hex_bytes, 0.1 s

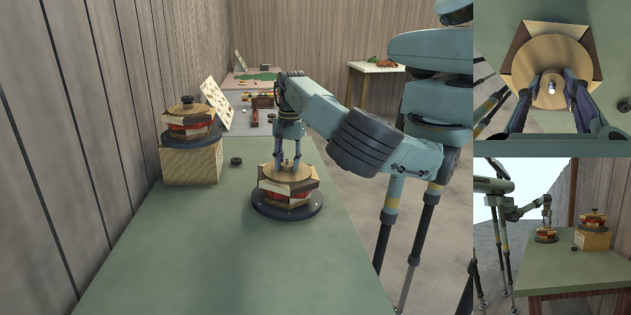R 142 398 808, 0 100 0, -87 0 50, 40. Base. Camera 531, -2 42 91, 100 4 0

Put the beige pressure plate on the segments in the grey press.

7FF8008057F9806801813800800800
